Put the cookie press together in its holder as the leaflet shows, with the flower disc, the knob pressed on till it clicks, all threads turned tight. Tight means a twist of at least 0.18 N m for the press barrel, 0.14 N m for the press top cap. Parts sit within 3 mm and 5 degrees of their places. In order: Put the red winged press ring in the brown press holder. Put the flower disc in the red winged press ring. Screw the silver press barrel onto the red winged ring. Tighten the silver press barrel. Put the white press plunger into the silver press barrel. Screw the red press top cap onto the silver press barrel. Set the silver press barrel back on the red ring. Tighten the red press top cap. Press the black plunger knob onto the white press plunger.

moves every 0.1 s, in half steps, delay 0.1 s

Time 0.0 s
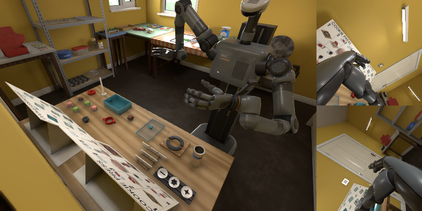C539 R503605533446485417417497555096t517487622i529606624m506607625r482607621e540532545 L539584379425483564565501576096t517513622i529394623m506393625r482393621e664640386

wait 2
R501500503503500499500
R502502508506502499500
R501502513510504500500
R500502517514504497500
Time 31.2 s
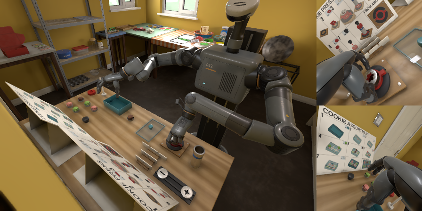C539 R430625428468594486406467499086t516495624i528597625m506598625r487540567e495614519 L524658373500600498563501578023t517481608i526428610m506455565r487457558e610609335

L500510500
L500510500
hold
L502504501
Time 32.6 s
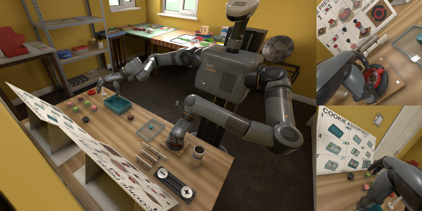C539 R430625428468594486406467499086t516495624i528597625m506598625r487540567e495614519 L524661373500600498563502577025t517482608i526427609m506455565r487457558e610610336

Lt500511509i501487508m500500506r500501505
Lt500512509m500501507r500501505
Lt500513506i500499501m500500505r500501505
L503512502t500514505m500500503
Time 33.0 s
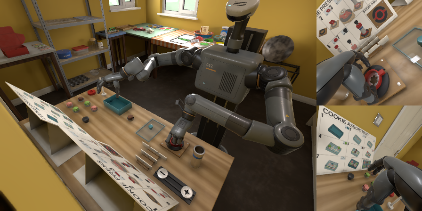C539 R430624428467594486406467499086t516495624i528597625m506598625r487540567e495614519 L524659372500600498563502578034t517485614i527414616m506456571r487459563e610609335

L498500499t500501499i500503499m500500502r500501503
L500488500t500497498
L500472500t500495497i500501500
L500460500
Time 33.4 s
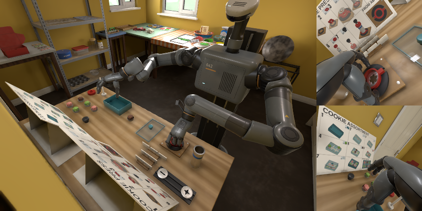C539 R430625428468594486406467499086t516495624i528597625m506598625r487540567e495614519 L524660373501600498563501578041t517494616i527417616m506456574r487460567e610609335

L500460500t500498499e497488498
L500472500e497496501
hold
R500500500
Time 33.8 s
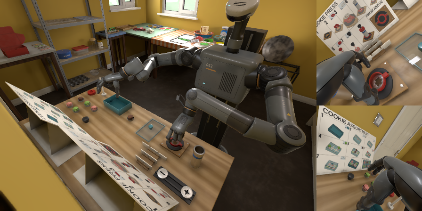C539 R430625428468594486406467499086t516495624i528597625m506598625r487540567e495614519 L524652372500600498563502578038t517491615i527417616m506456575r487460567e610607335

L500500500
hold
Li500499501m500500501
Lt499504505i500494506m500499512
Lt499512508i501485508m500485534
Lt500517507i501484507m500462545
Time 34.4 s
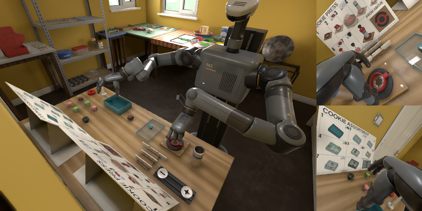C539 R430625428468594486406467499086t516495624i528597625m506598625r487540567e495614519 L524652373500600498563501578040t517492616i527414618m506457578r487460567e610607335

Lt500517502i501488502m500443535
Lm500458516
Lt500505499i500497499m500474501
Lm500488499
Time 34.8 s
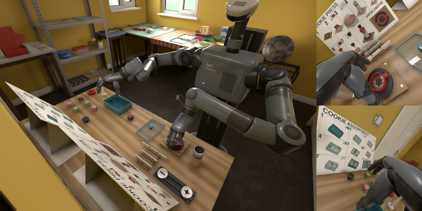C539 R430625428468594486406467499086t516495624i528597625m506598625r487540567e495614519 L524652373500600498563501578093t517511622i529399625m506405626r487460567e610607335

hold
hold
L513474485t500488502i499506501m500507500
L527448465502502501500t500482502i499512501m500512500
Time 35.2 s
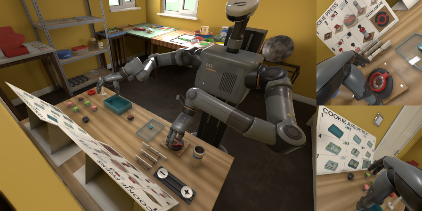C539 R430625428468594486406467499086t516495624i528597625m506598625r487540567e495614519 L524652373500600498563501578096t517513622i529394624m506393625r487460567e610607335

L539432444t500484501i499512501m500511500
L545428429503504499500t500490500i499511500m500511500
L547428418i500504500m500510500
L547434418501504498500i500503500m500505500e588462493
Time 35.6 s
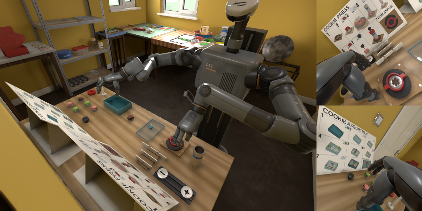C539 R430625428468594486406467499086t516495624i528597625m506598625r487540567e495614519 L532639362500600499565501576070t517494624i528409625m506407625r487460567e622599330

L550450435t500498500i500499500m500499500
L552466456t500494500i500501500m500500499r500500498
L543480469500500500500t500501500m500502500r500499500
L530492477t500499500i500500499m500501500r500499500
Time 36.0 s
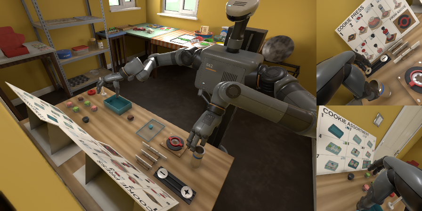C539 R430625428468594486406467499086t516495624i528597625m506598625r487540567e495614519 L542628348500600500566500575064t517491624i527411625m506411625r487460566e641591330

L515500489t500503500i500503500m500502500r500500501
hold
Li500502500
hold
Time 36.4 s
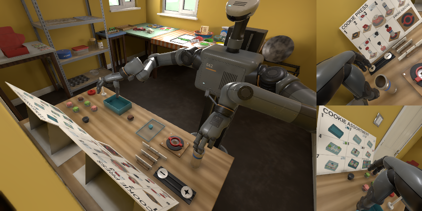C539 R430625428468594486406467499086t516495624i528597625m506598625r487540567e495614519 L547627345500600500566500575062t517492624i527413625m506413624r487460567e647589331

L500504500
L495522504
L491542506
L491546506
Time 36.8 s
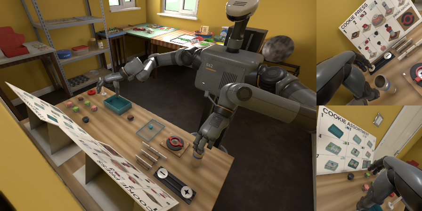C539 R430624428468594486406467499086t516495624i528597625m506598625r487540567e495614519 L546629345500600500566500575062t517492624i527414625m506414624r487460567e646590331

L495542504
L498536503
L501534503
L500530500
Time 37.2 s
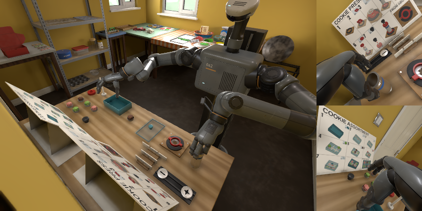C539 R430625428468594486406467499086t516495624i528597625m506598625r487540567e495614519 L545638346500600500566500575062t517492624i527414625m506414624r487460567e645594331

L500528500
L501516498
hold
hold
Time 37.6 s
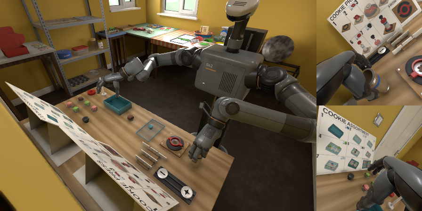C539 R429625428468594486406467499086t516495624i528597625m506598625r487540567e495614519 L545644346500600500566500575062t517492624i527414625m506414624r487460567e645596331

hold
L500500500t500495500i499506500m500505500
Lt500489500i499512500m500511500
Lt500489500i499512500m500512500
Lt500489500i499512500m500512500
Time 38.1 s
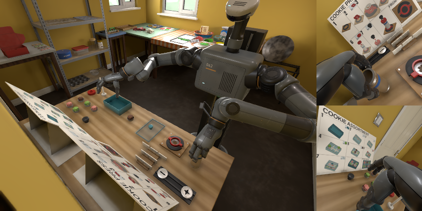C539 R430625428468594486406467499086t516495624i528597625m506598625r487540567e495614519 L545644346500600500566500575052t517488624i527420625m506419624r487460567e645596331

Lt500503500i500501500m500505500
Lt500498500i500501500m500500499
Lt501489498i500504499m500502499r500500498
Lt502480496i499508498m500506498r500500497
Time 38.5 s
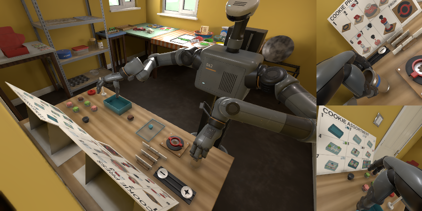C539 R430625428468594486406467499086t516495624i528597625m506598625r487540567e495614519 L545644346500600500566500575043t516486624i526426625m506427625r487460567e645596331

L500492500t502480496i499509498m500508498r500500497
L500480500t501481496i499511498m500511497r500500497
L500464500r500500497
L502450501i499511498r500500497
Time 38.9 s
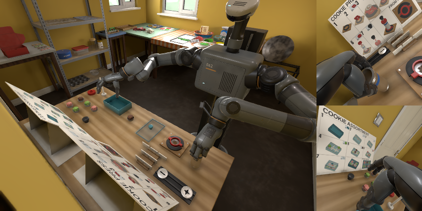C539 R430625428468594487406467499086t516495624i528597625m506598625r487540567e495614519 L545642346500600500566500575038t517481623i526427624m506427624r487460563e645595331

L501446503r500500497
L499452502
L500468500t502481496r500499497
hold
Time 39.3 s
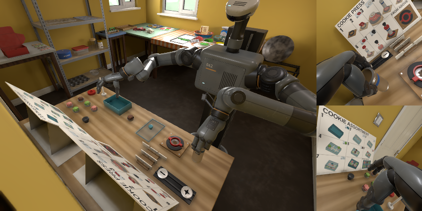C539 R430625428468594486406467499086t516495624i528597625m506598625r487540567e495614519 L545632346500600500566500575038t516481623i526427624m506427624r487460560e644591330

L501496498
Lr500499499
hold
L492490509500492500500
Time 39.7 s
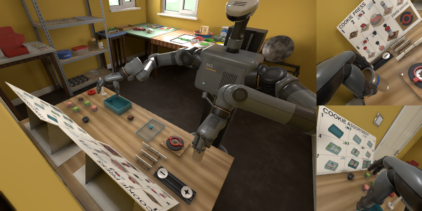C539 R430625428468594486406467499086t516495624i528597625m506598625r487540567e495614519 L545630346500600500566500575038t517481623i526427624m506427624r487458557e644591330

L480474522500478500500
L471468536500462500500
L465476547499452502500e391492495
L464486553499448504500e388472503
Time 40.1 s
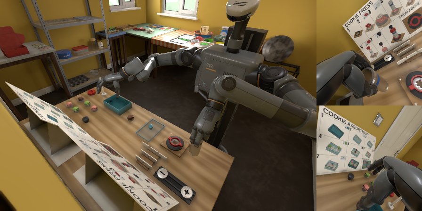C539 R430625428467594487406467499086t516495624i528597625m506598625r487540567e495614519 L541625351500600500549500587038t517481623i526427624m506427624r487458557e634590329

Re500498500 L465494551497446508500e392462512
Re500500500 L467498548499446509500e399460520
L467504548500446510500e405454529
L463510547502446504500e405440539
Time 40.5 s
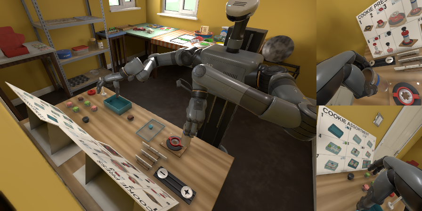C539 R430625428467594487406467499086t516495624i528597625m506598625r487540567e495614519 L533624362494600498512502599038t517481623i526427624m506427624r487458557e611584331

L461516549506448495500e404438550
L464526545507456490500e415454553
L472538534506470492500e438474544
L484542520503484495500e462484530
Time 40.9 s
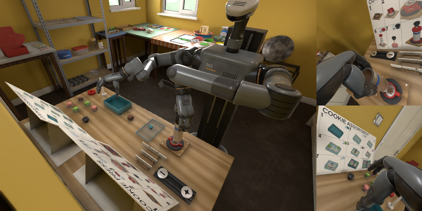C539 R429625428468594487406467499086t516495624i528597625m506598625r487540567e495614519 L525629372498600500477500597038t517481623i526427624m506427624r487458557e591572341

L494534508e483492515
L499520502e495498504
L502508501502500501500
hold
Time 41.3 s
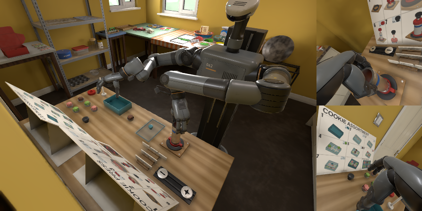C539 R430625428468594487406467499086t516495624i528597625m506598625r487540567e495614519 L524636373500600501472499596038t517481623i526427624m506427624r487458557e585570345

hold
hold
L499502497e502492501
L501504496e499486504
L501502496e499486504
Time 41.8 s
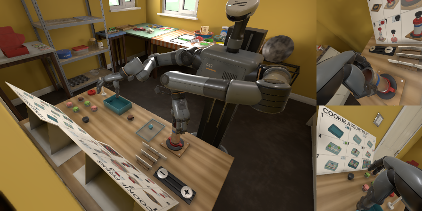C539 R430625428468594486406467499086t516495624i528597625m506598625r487540567e495614519 L524636373499600501472499596038t517481623i526427624m506427624r487458557e586570345

L501502498e499486504
L500504500e494488508
L500504500e495488507
L500504500e494488508
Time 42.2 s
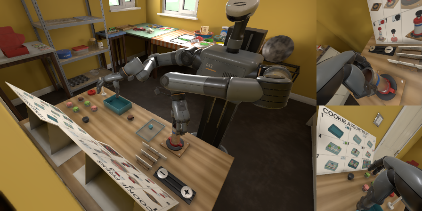C539 R430625428468594486406467499086t516495624i528597625m506598625r487540567e495614519 L524637373499600501472499596038t517481623i526427624m506427624r487458557e585567346

L502506501e498486506
L500506500500500500500
hold
hold
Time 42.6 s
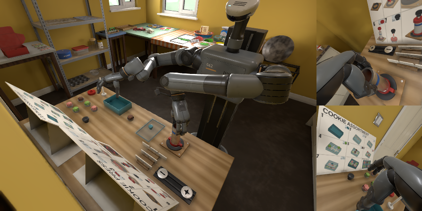C539 R430624428467594486406467499086t516495624i528597625m506598625r487540567e495614519 L524638373499600501472499596037t517481623i526428624m506427624r487458557e585564347

L500498500
L500492500e501484506
L500492500
hold
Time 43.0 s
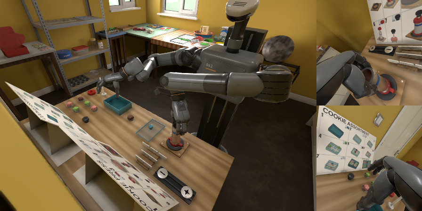C539 R429625428468594487406467499086t516495624i528597625m506598625r487540567e495614519 L524637373499600501472499596037t517481623i526428624m506427624r487458557e585563348

hold
hold
hold
L501500498e499488504
L501502498e499482509
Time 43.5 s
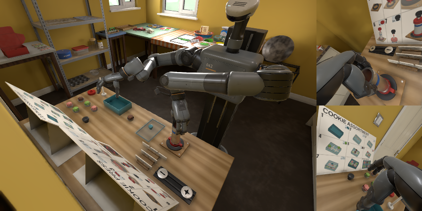C539 R429625428468594486406467499086t516495624i528597625m506598625r487540567e495614519 L524637373500600501472499596037t517481623i526428624m506427624r487458557e585562348

Le499484509
L502502501
L500504500
L500506500
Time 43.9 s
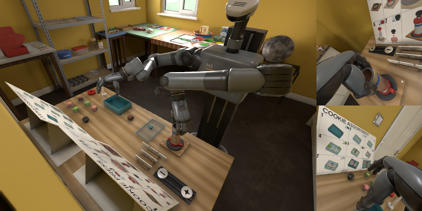C539 R429625428468594486406467499086t516495624i528597625m506598625r487540567e495614519 L524637373500600501472499596037t517481623i526428624m506427624r487458557e585559350

L500506500
hold
hold
hold
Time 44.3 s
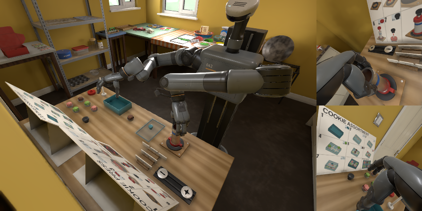C539 R429625428468594486406467499086t516495624i528597625m506598625r487540567e495614519 L524639372500600501472499596037t517481623i526428624m506427624r487458557e585560349

L500502500
L499504502500506500500
L499504502500530500500
L499502502500558500500
L501502503499584502500
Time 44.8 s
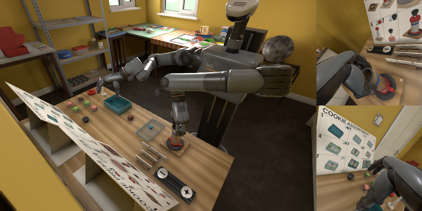C539 R429625428468594486406467499086t516495624i528597625m506598625r487540567e495614519 L524639373500600501481499598037t517481623i526428624m506427624r487458557e586560349

L501502503499602502500
L501502503500612500500
L501502503500614500500e592492459
L502504501500614500500
